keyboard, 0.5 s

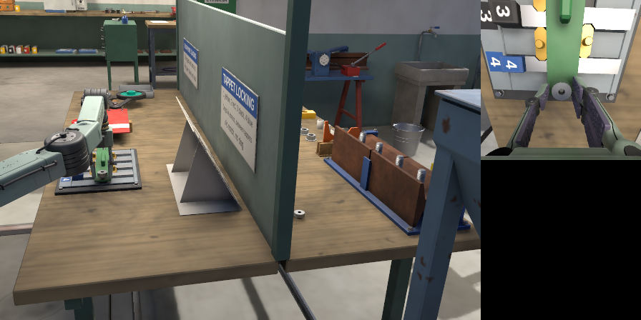R -440 616 1461, 0 100 1, 96 0 28, 40. Base. Camera 675, 1 36 93, 100 -3 0

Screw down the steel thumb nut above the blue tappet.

> s1 q63
